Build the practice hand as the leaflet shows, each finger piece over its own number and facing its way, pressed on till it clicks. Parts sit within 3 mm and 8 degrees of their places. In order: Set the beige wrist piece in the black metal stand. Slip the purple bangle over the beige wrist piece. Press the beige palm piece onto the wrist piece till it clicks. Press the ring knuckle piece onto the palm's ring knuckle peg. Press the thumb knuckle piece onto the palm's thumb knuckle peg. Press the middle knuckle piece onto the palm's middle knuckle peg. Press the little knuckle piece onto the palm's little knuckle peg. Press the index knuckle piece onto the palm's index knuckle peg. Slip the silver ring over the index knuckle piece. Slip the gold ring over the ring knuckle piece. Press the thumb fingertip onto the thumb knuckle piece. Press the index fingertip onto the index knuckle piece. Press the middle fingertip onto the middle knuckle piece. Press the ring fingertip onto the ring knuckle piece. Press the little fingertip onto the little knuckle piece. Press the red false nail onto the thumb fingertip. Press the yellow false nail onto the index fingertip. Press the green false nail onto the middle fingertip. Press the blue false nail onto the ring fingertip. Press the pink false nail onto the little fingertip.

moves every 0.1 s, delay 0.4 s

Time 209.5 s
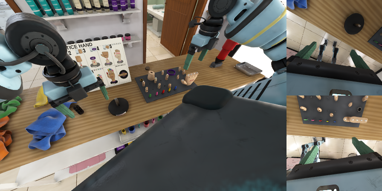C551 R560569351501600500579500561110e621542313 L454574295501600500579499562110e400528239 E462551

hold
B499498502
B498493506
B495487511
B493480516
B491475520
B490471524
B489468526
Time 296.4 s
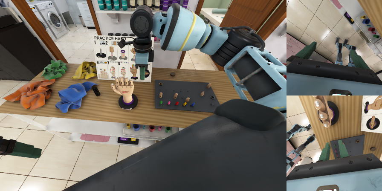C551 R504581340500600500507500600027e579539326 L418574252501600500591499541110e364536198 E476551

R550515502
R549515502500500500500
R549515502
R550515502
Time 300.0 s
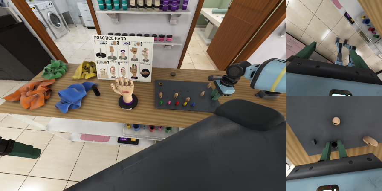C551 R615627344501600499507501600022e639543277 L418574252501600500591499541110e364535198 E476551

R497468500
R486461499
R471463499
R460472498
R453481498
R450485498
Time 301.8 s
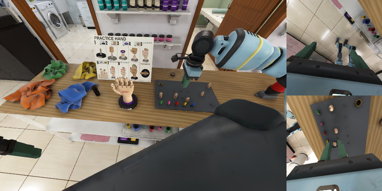C551 R552595342501600500507500600022e619545305 L418574252501600500591499541110e364536198 E476551

R450485498
R449485498501499500500e454490517
R449485498e452489514
R450485498e453489510
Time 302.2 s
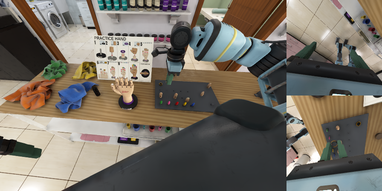C551 R527588341501600499506501600022e597542320 L418574252501600500591499541110e364536198 E476551

R450485498500500501500
R449485498
R449486498
R450485498
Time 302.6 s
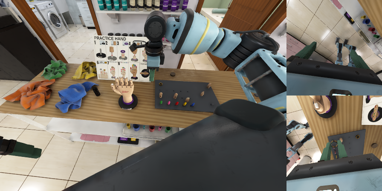C551 R504581340501600499505501600022e576538326 L418574252501600500591499541110e364535198 E476551

R452488498
R461499499
R474509499501499501500
R488509500
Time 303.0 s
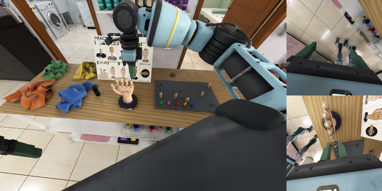C551 R482575339501600499505501600022e553534327 L418574252501600500591499541110e364536198 E476551

Re497497499
R500500500
hold
R500501500
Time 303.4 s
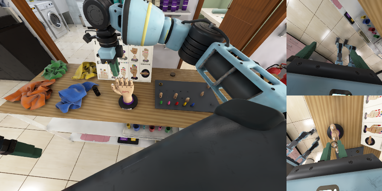C551 R467575339500600500505500600022e541534324 L418574252501600500591499541110e365536198 E476551

R500506500
R500512500
R500513500
R500512500
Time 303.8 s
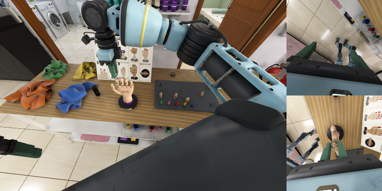C551 R467575339500600500505500600022e541534324 L418574252501600500591499541110e364536198 E476551

R500512501
R500515501
R501523500
R501529500e500511502
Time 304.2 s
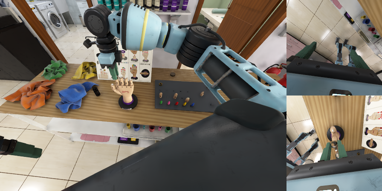C551 R466580339500600500505500600022e541537325 L418574252501600500591499541110e364536198 E476551

R500521500
R500508500
R500502499500500500500
hold
